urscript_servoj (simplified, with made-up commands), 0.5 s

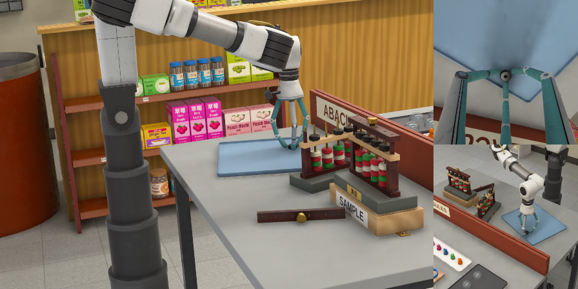R joints 66 -3 -94 76 67 -83 0, 520 181 868, 0 0 -100, 15 99 0, 32, tips 0 -23 200, 19 11 200, -19 11 200. Torso joints 485. Base. Camera -76 -1769 1468, 18 95 -28, 98 -20 -8
servoj([1.1589, -0.0498, -1.6358, 1.3334, 1.1740, -1.4419, 0.0048])
rq_move(209)
set_thumb([0.000, -0.023, 0.200])
set_index([0.019, 0.011, 0.200])
set_middle([-0.019, 0.011, 0.200])
set_torso([0.485])
set_base([0.000, 0.000, 0.0000])

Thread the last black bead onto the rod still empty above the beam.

servoj([1.1759, -0.0397, -1.6381, 1.3555, 1.1880, -1.4463, 0.0144])
rq_move(242)
set_thumb([0.000, -0.011, 0.197])
set_index([0.008, 0.005, 0.197])
set_middle([-0.009, 0.005, 0.197])
set_base([0.000, 0.000, 0.0001])
